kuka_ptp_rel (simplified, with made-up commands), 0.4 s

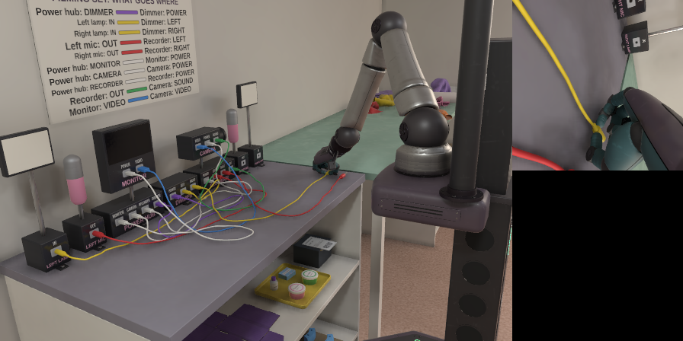R joints 51 45 19 121 15 -35 -72, 453 -291 0, 0 -57 -82, 100 0 0, 1, tips 18 35 106, 19 58 107, 6 44 72, -10 40 64, -21 39 58. Torso joints 622. Base. Camera -189 1163 519, 53 -80 -30, -84 -54 -5

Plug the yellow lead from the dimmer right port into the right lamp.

PTP_REL {A1 0.23, A2 -4.98, A3 0.08, A4 0.87, A5 0.15, A6 4.22, A7 -0.57}
GRIP(0.0)
SET_thumb({thumb_x -0.3, thumb_y 1.3, thumb_z -0.5})
SET_index({index_x -0.3, index_y -1.6, index_z -0.5})
SET_middle({middle_x 0.1, middle_y 0.1, middle_z -4.5})
SET_ring({ring_x 0.1, ring_y -0.1, ring_z -4.4})
SET_little({little_x 1.0, little_y 1.0, little_z -3.2})
